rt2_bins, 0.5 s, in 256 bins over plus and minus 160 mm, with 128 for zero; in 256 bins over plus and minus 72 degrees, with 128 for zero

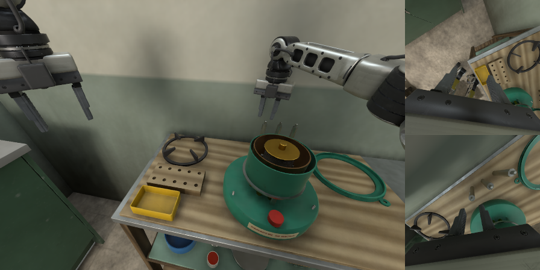R 579 -326 194, -1 1 -100, -67 -75 0, 30. L 456 223 294, 0 0 -100, 49 -87 0, 68. Base. Camera 127 -15 453, 81 -14 -58, -17 -99 0

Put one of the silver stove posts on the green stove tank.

0 136 118 124 127 128 126 185 128 128 128 128 128 128 98 128 128 128
